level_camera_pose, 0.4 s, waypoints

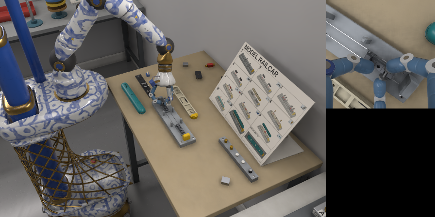R -26 910 1032, -5 92 -38, -44 32 84, 22, tips 0 -19 132, 16 8 132, -18 9 132. Base. Camera 950, -2 67 74, 100 3 0
R493727508495592462456532584022t500500500i500500500m500500500 B500500500

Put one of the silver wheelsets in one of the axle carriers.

R493729508510595469461532586007i497500499m503499499
